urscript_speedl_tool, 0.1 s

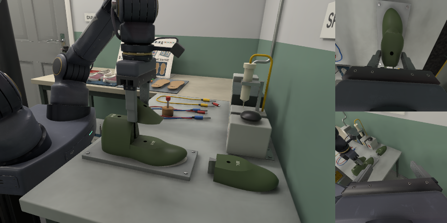R -146 -25 162, 79 54 29, 33 3 -94, 110. L -62 177 477, 0 100 0, -29 0 -96, 58. Camera 301, 1 34 94, 100 -3 0

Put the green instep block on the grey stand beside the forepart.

speedl(in_tool([0.000, 0.000, 0.000, 0.00, 0.00, 0.00]), a=5) # right
rq_move(0) # right
speedl(in_tool([-0.001, 0.001, 0.022, 0.00, 0.00, 0.00]), a=5) # left
rq_move(160) # left
